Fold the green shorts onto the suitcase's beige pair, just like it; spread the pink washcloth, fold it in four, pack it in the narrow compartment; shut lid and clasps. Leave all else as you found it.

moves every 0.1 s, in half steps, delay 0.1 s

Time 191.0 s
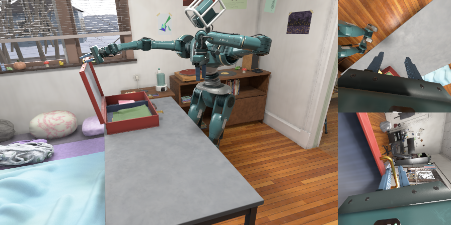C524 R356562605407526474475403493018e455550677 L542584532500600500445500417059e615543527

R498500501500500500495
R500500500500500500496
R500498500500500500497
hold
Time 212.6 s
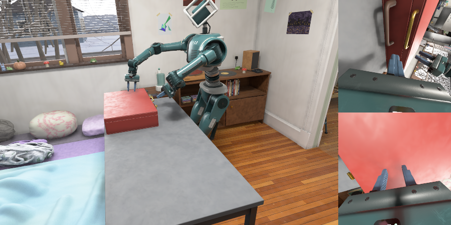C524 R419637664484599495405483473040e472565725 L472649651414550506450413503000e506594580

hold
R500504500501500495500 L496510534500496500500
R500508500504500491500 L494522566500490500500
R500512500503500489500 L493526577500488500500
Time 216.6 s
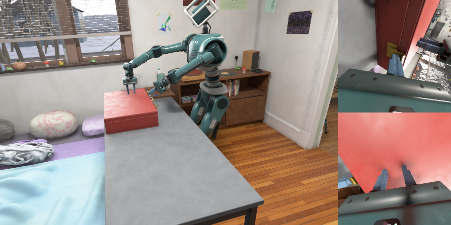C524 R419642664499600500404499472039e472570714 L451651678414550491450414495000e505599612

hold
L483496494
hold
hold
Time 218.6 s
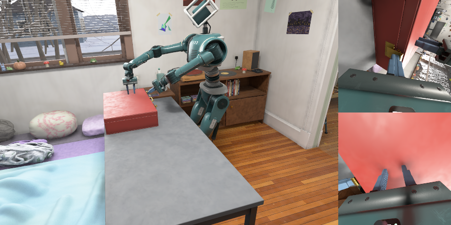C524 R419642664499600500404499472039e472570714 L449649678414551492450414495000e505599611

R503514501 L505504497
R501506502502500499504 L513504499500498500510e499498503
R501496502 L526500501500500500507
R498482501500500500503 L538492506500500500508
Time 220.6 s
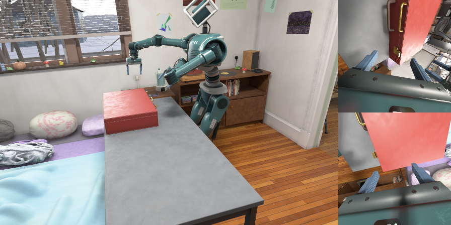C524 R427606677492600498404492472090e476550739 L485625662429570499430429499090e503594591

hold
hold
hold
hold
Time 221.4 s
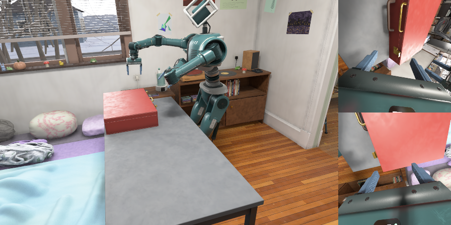C524 R427606677492600498404492472090e476550739 L485625662429570499430429499090e503594592

done
